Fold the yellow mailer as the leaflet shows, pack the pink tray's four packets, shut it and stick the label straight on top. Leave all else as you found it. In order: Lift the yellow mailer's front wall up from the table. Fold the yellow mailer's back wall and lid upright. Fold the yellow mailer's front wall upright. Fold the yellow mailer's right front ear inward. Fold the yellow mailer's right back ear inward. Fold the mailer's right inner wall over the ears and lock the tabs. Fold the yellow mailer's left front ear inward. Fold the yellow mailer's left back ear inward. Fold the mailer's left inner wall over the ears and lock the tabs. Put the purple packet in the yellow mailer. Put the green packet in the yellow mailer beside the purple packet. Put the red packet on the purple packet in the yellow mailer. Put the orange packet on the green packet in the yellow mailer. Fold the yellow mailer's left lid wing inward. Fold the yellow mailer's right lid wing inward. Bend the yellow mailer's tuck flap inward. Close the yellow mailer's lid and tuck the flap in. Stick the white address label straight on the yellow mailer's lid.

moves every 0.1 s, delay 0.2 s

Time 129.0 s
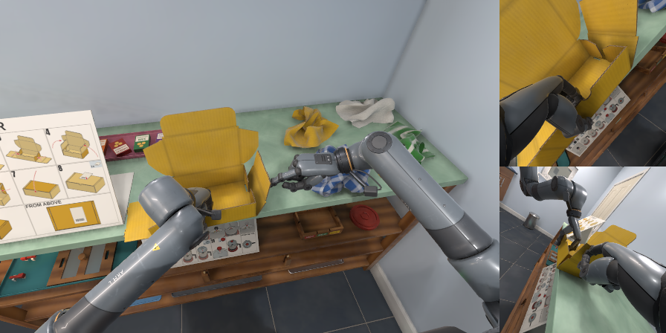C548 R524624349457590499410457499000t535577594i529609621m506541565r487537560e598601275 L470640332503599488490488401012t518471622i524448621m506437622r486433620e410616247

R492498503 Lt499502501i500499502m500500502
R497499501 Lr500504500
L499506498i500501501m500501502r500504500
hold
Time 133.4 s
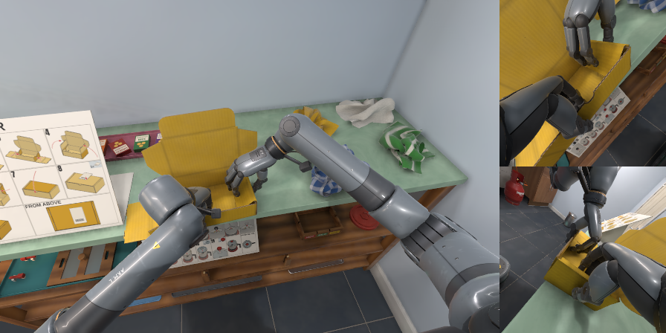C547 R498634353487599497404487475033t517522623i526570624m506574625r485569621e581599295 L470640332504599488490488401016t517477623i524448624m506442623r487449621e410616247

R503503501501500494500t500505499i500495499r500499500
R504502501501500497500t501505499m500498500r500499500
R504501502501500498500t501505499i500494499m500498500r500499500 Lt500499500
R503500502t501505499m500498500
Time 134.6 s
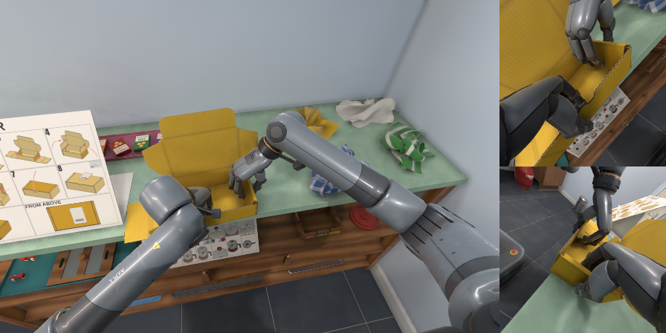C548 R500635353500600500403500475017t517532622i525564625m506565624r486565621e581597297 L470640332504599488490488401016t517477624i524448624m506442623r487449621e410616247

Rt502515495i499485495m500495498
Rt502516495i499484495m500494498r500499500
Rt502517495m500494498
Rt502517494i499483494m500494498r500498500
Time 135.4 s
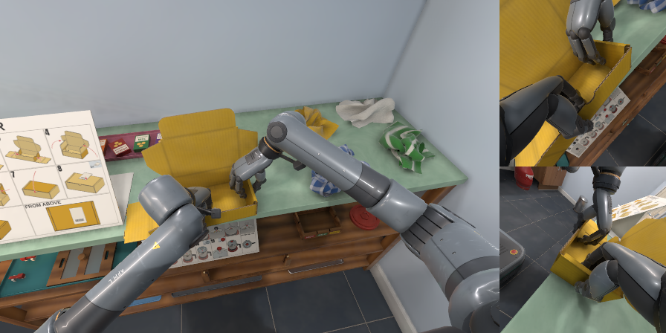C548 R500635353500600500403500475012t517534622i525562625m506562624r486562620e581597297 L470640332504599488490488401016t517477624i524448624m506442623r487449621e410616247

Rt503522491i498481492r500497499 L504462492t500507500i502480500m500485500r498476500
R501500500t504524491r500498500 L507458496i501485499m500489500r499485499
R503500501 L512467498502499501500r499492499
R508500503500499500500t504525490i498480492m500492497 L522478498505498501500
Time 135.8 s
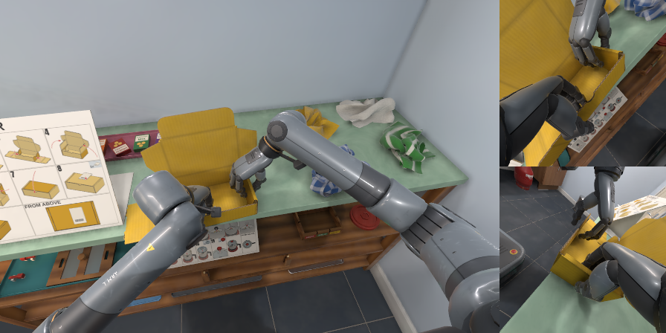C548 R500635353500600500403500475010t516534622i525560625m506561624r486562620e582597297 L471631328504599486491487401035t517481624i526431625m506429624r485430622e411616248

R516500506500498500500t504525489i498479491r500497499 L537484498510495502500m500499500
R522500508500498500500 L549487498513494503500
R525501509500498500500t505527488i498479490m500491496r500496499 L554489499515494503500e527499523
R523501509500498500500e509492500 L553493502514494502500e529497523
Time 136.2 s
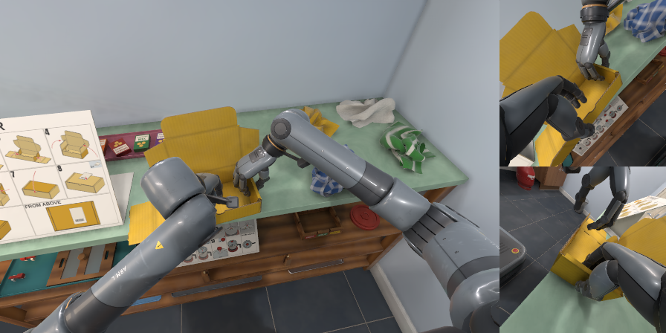C548 R504635354500600500403500474009t516535622i525560625m506561624r486562620e583596296 L480620327503600494495494400045t517484624i526422624m506423624r485422621e417615256

R519501508 L550499509512496501500e531496521
R513500506500499500500 L548504516510498500500e531494520
R506501502 L547507522510500500500
L541508522508500500500
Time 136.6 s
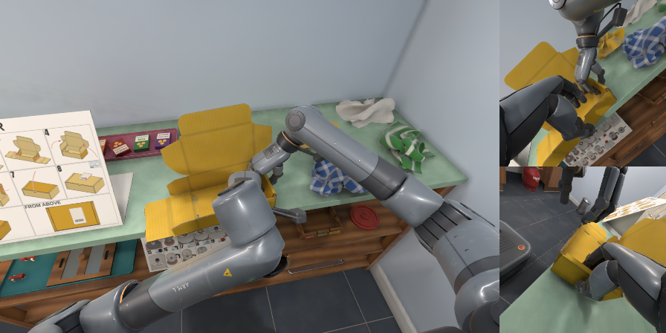C548 R513635358500600500404500471008t516535622i525560624m506561624r486561620e586594296 L502617329499599515503515401045t517484624i526422624m506422624r485422621e429614265

R500501500 L529507517506500500500
L517505510
L506502504502501499500
hold
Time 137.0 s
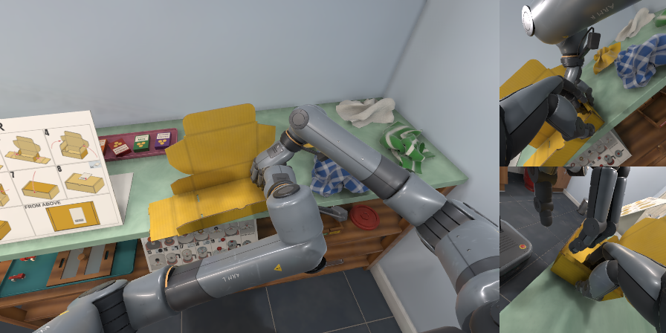C548 R515635359500600500404500471008t516536622i525560624m506561624r486561620e587593296 L520620338498596526504526404045t517484624i526422624m506422624r485422621e441611272

hold
hold
hold
hold
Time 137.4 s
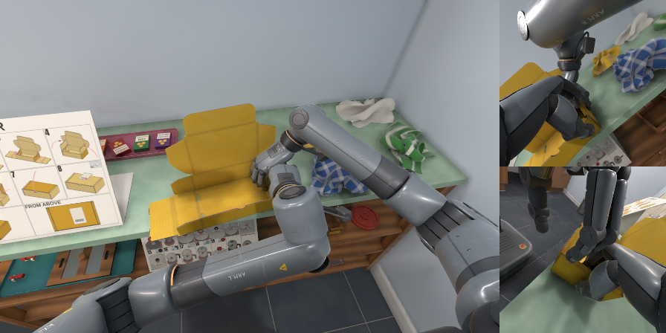C548 R515635359500600500404500471008t516535622i525560624m506561624r486561620e587593296 L522621339499596528503528404045t517484624i526422624m506422624r485422621e442611272

R500499499
R500499498
L500500500
R500500500
hold
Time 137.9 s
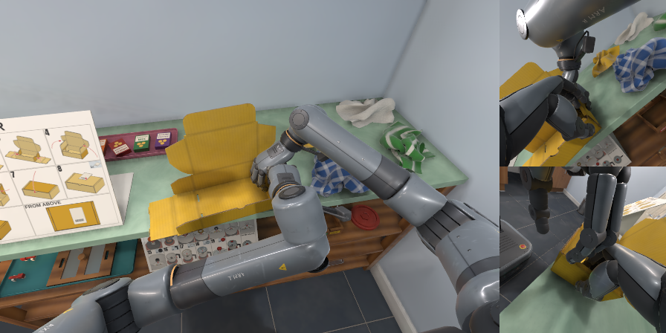C548 R515635358500600500404500471008t516535622i525560624m506561624r486560620e587593296 L521621339499596528503528404045t517484624i526422624m506422624r485422621e442611272

Rt505524490i499481492r500496499 L500501500
Rt504520492i499484493m500493496r500497499 L499506500
Rt503517494i499485494m500494497 L497512499
Rt503515495i499486494m500495497r500498499 L497514499
Rt503513496m500495498 L499513499
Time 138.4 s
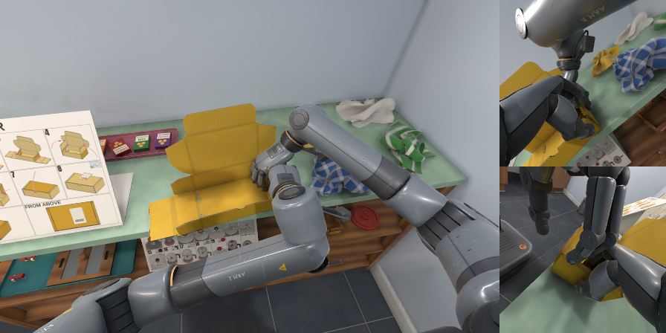C548 R515635358500600500404500471008t517535622i525560625m506560624r486560620e587593296 L521622339499596528503528404045t517484624i526422624m506422624r485422621e442611272

Rt503512496i499486495m500496498r500499500 L499510500
Ri499487495 L499510500
Rt502512497i499488496 L499513500
Rt502512497 L499516500e496501499
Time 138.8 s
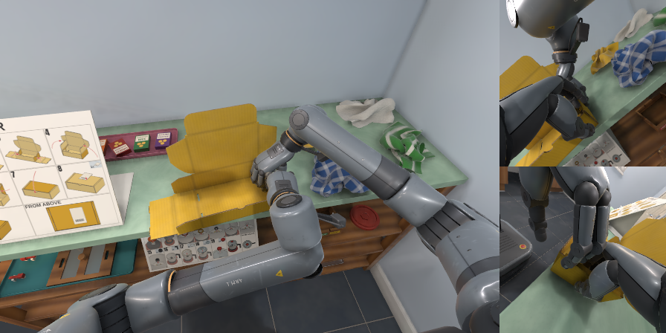C548 R515635358500600500404500471009t517534623i525560624m506560624r486560620e587593296 L521626339499596529503529404045t517484624i526422624m506422624r485422621e440613270

Rt502512497m500497499 Lm500501502
L498515501m500503503
hold
Ri499489496 Lm500504504
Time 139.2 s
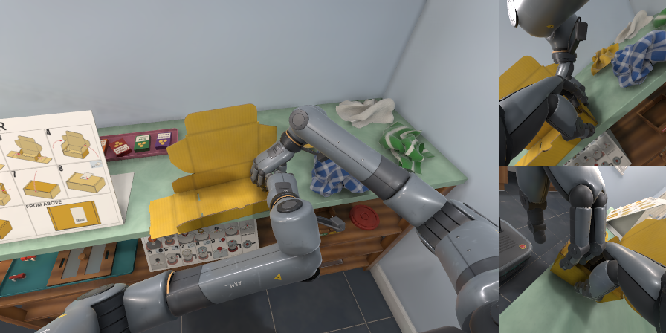C547 R515635359500600500404500471010t516533623i525559625m506560623r486560620e587594297 L521627339499595531503531405047t517484624i526422624m506420622r485422621e440612271

L498514502495500500500m500504504
L498516502m500505504
L498518502m500505504
hold
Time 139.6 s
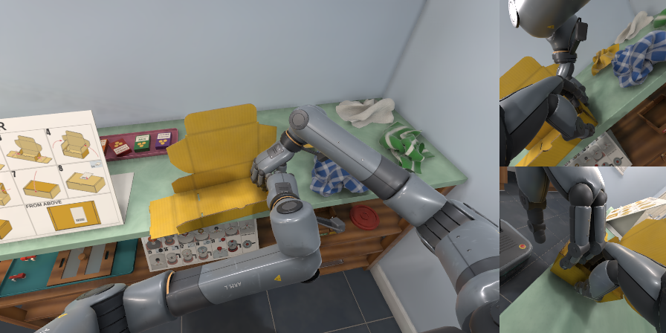C547 R515635359500600501404500471010t516533623i525559625m506560624r486560620e587593297 L521627339499595532503532405046t517484624i526422624m506420623r485422621e440612271

L498519502
Rt503514496i499487496m500496499
Lm500506503
hold
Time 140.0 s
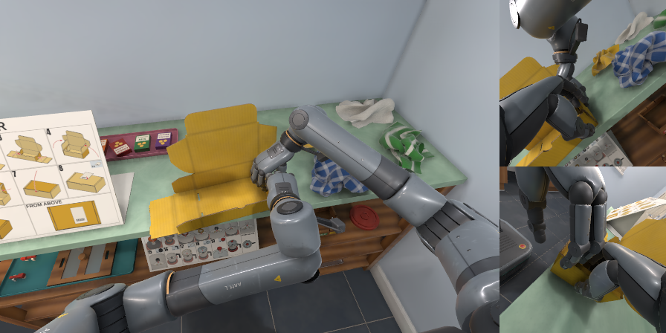C547 R515635359500600501404500471010t516533623i525559625m506560624r486560620e587594297 L521626339499594533503533406046t517484624i526422624m506421624r485422621e440612271

L498521502
L498522502m500506503
L498523502
Lm500507503
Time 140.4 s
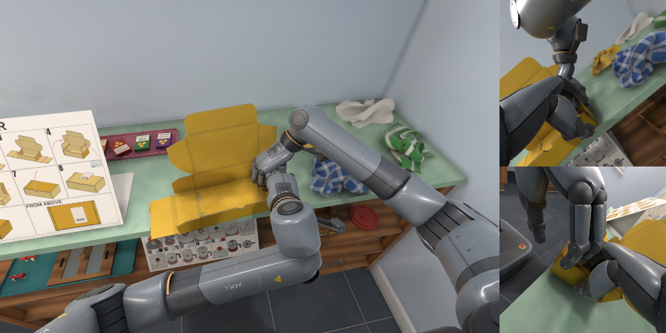C547 R515635359500600501404500471009t516533623i525558625m506559624r486560620e587594297 L521626339499594533503533406046t517484624i526422624m506421624r485422621e440612271

hold
hold
L497524503m500508503
L497526503
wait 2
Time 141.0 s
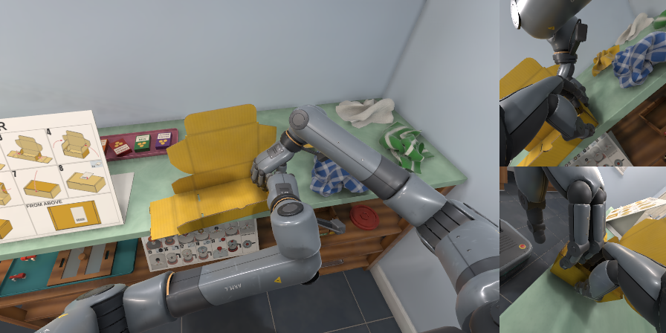C547 R515635359500600501404500471009t516533623i525558625m506559624r486560620e587594297 L521626339499594534503534406046t517484624i526422624m506421625r485422621e439613271

Rt505523491i499484492m500494497r500498499 L498519503m500509502
Rt506531486i498479490m500492496r500497499 L498512503
Rt506532486i498479490m500492496 L499505504
Ri498478490m500491496 L500500503
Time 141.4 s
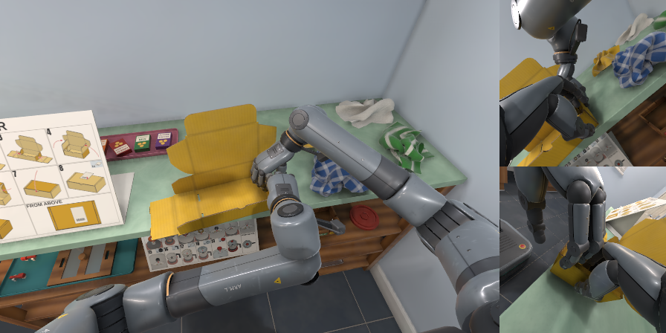C547 R515635359500600501404500471009t516533623i524558625m506559624r486559620e587594297 L521626339499594534503534406046t517484624i526422624m506420625r485422621e440613271

L500499501
Rr500497499 L500500500
L500500500m500504499
Lm500502499
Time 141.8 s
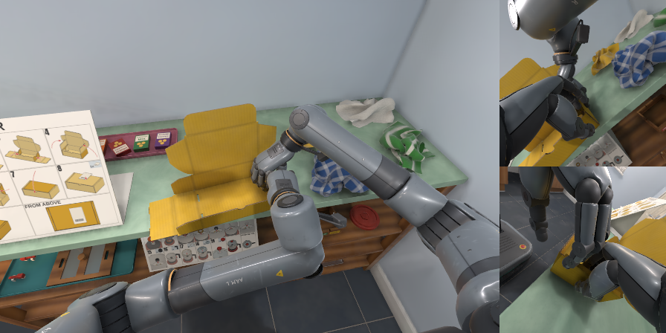C548 R515635358500600500404500471007t516535623i524558625m506559623r486559620e587593296 L521625339498596529503529404044t517484624i526422624m506425627r485422621e441612271

Lm500501498
Lm500499498
Lm500498498
Lm500496499
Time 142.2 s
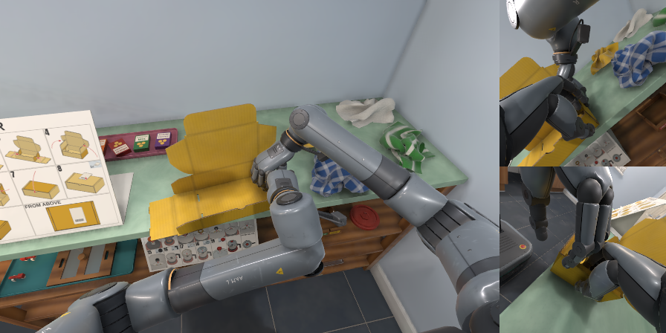C548 R515635358500600500404500471007t516535623i524558625m506559623r486559620e587593296 L521625339499596528503528404043t517484624i526422624m506428625r485422621e441612271

L500501500m500496500
L500505500
L499509500
L498512499
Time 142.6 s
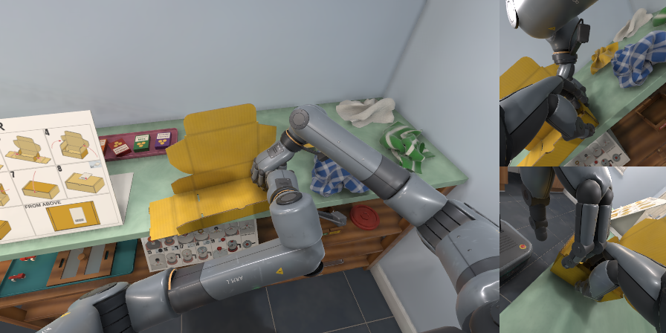C548 R515635358500600500404500471007t516535623i524558625m506559623r486559620e587593296 L521625339499596528503528404045t517484624i526422624m506424624r485422621e441612271

L498515500m500499501
L498515500
hold
Lm500501503
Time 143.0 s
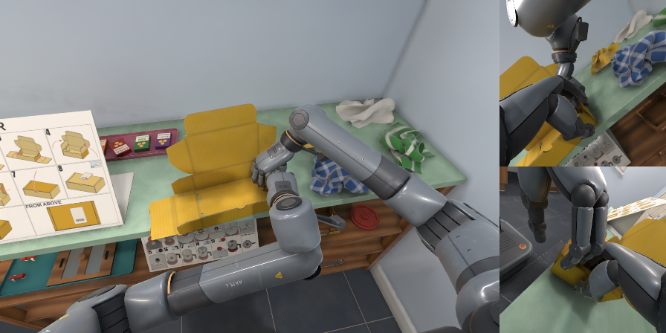C547 R515635359500600500404500471007t516534623i524558625m506558623r486559620e587593296 L521627339499595530503530405046t517484624i526422624m506421622r485422621e440613271

hold
Lm500502504
L498515502
L498517502m500503504e496500500
L498519501
L497520502
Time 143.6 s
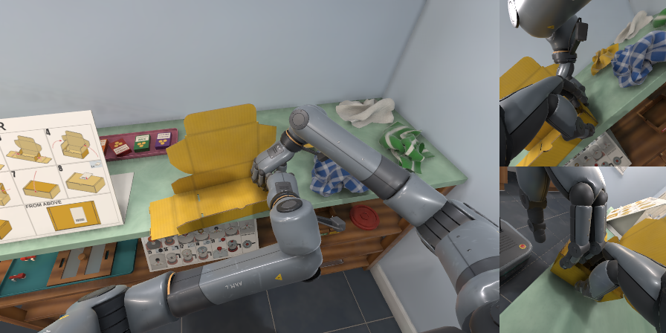C547 R515635359500600500404500471007t516534623i524558625m506558623r486559620e587593297 L521626339499595531503531405046t517484624i526422624m506421623r485422621e440613270

Lm500503504
L497520502
hold
Lm500504504
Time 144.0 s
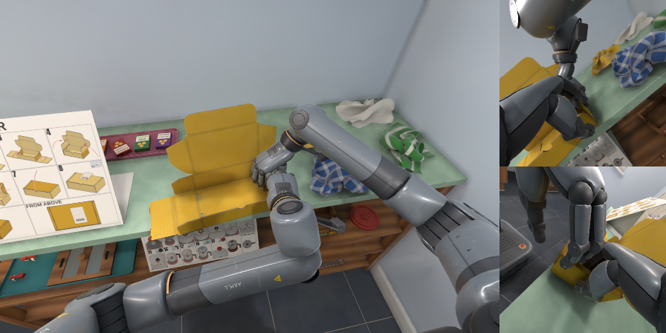C547 R515635359500600501404500471007t516534623i524558625m506558623r486559620e587593297 L521627339499595533503533405046t517484624i526422624m506421624r485422621e439612271

Rt506528488i498480491m500493497r500498500
Rt506521492i499484493m500495498r500499500
Rt505517495i499487495m500496499
Rt504514496i499488496m500497499
Rt503512496i499490496r500499500 Lm500505503
Rt503511497i500491497m500498499
Rt503510497 L497521503
Ri500492497m500499499
Rt503509497
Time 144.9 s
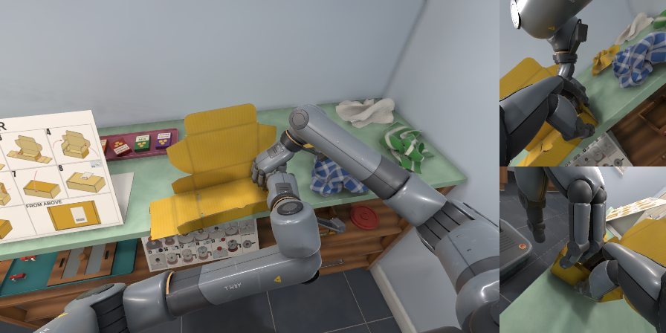C547 R515635359500600501404500471009t516533623i524558625m506559624r486559621e587593297 L521626339499594533503533406046t517484624i526422624m506421625r485422621e439612272

Rt502507498i500494498m500499500 L497520503m500506503
Rt501502499i500498499r499500500 L498513503
Rt500499500i500501500m500501500 L499506503
Rt500499500i500501500r500502500 L499503503
Ri500501500m500502500 L499502502m500504501
L499503501m500502500
Lm500501499
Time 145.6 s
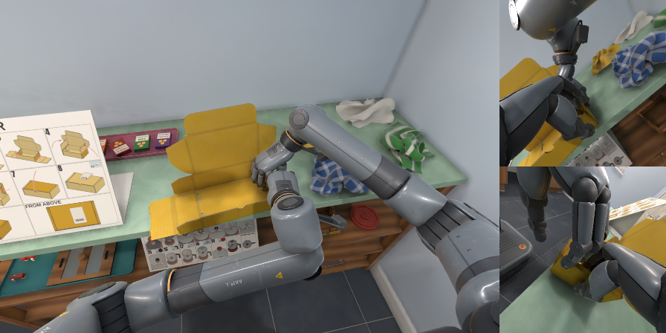C548 R514635358500600500404500471013t516531623i525560625m506560624r486560621e587593296 L521625339498595530503530405044t517484624i526422624m506424627r485422621e440612271

Rm500499500 Lm500500499
Lm500500498
Ri500498499
hold
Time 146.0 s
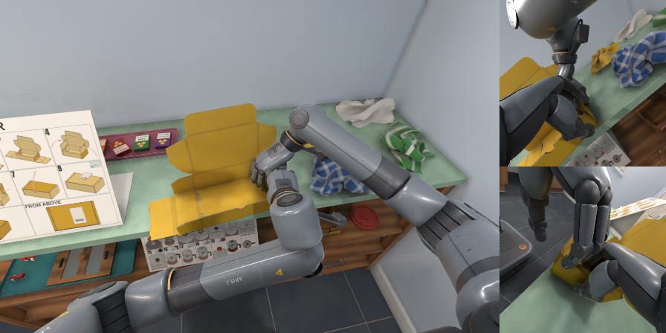C548 R515635358500600500404500471014t516531623i525561625m506561624r486561621e587593296 L521625339499596529503529404044t517484624i526422624m506424626r485422621e440612271

Lm500500499
Ri500497499 L499506500
Ri500497500m500499499 L499510500
L498513500
L498516500m500501501
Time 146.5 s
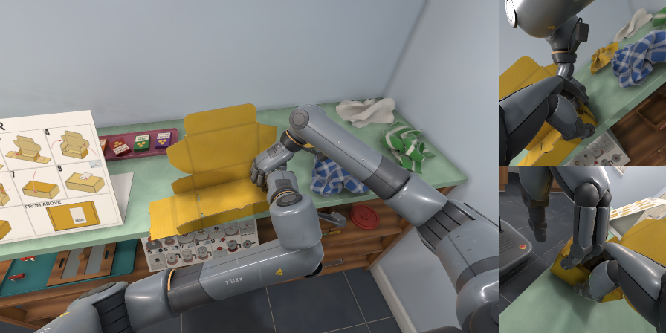C548 R515635358500600500404500471014t516531623i525561625m506561624r486561621e587593296 L521626339499596529503529404045t517484624i526422624m506423624r485422621e440612271

Ri500497499 L498516501m500501502
Rm500499500 L498515501m500502503
hold
Lm500503504
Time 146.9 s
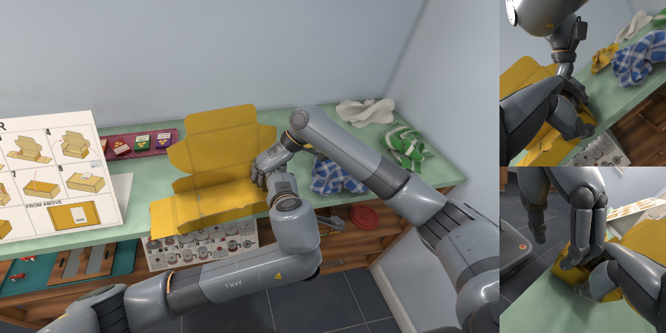C547 R515635359500600500404500471013t516531623i525560625m506561624r486561621e587593297 L521627339499595531503531405046t517484624i526422624m506421622r485422621e440613271

Rt501506499i500494498r500498500
Rt503519494i499488496m500496499r501494500
Rt504531487i499482492m500493497
Rt505534484i498480491m500491496r500495498 Lm500504503
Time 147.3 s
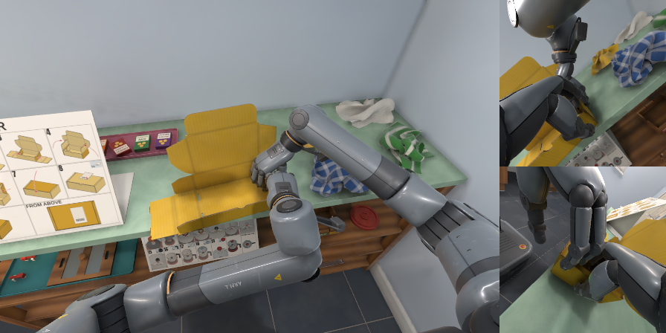C547 R515635359500600500404500471012t516531623i525559625m506560624r486560621e587593297 L521626339499595531503531405046t517484624i526422624m506421624r485422621e440613271

Ri498479491r501493497 Lm500504504
hold
Rr500495498
hold
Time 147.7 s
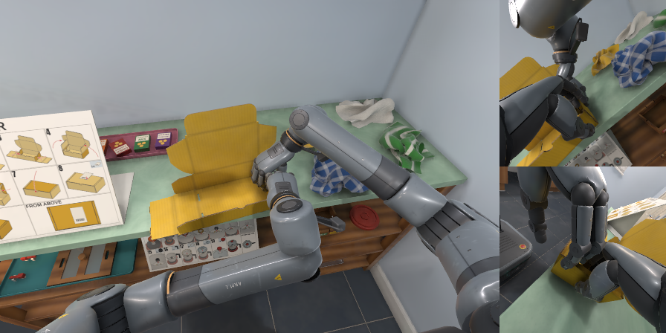C547 R515635359500600500404500471008t516534623i524558624m506559623r486558621e587594297 L521626339499595532503532405046t517484624i526422624m506422624r485422621e440613271

hold
hold
Rt502517494i499490496m500496498r500497499 L499509502m500503502
Rt500499500i500500501m500500501r500500501 L499501502
Ri500501500m500501500r500501500 L499494503
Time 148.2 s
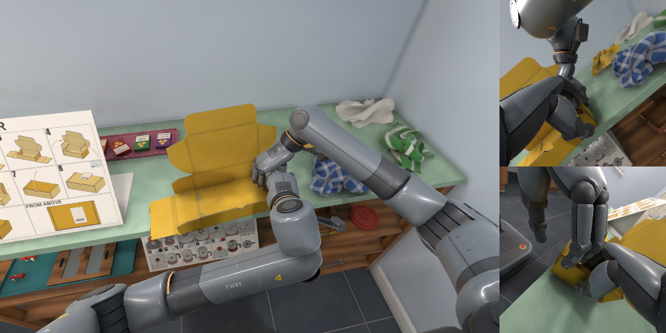C547 R515635359500600500404500471007t516534623i524557625m506558623r486558621e587593297 L521626339499595532503532405045t517484624i526422624m506422625r485422621e440613271

Rt500499500i500502500m500502500r500502500 L500488502
Rt500499499i500502499m500503499r500503499 L500489501m500500499e501496505
Rt500498500i500503500m500503500r500503500 Lm500498498
Rt500496500i500504500m500505500r500504500
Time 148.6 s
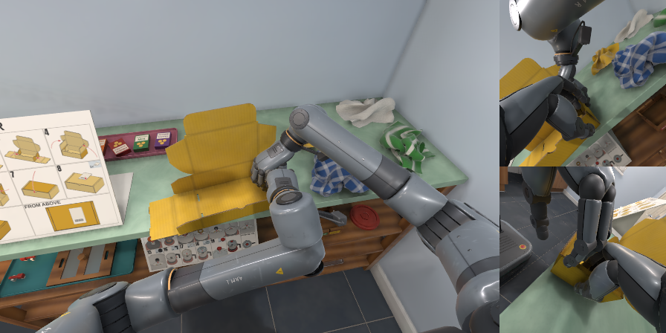C548 R515635358500600500404500471012t516531623i525560625m506560623r486560621e587593296 L521622339499596528503528404044t517484624i526422624m506425627r485422621e441611272

Rm500503500
Rt500498500i500502500
Ri500501499
Rt500501500
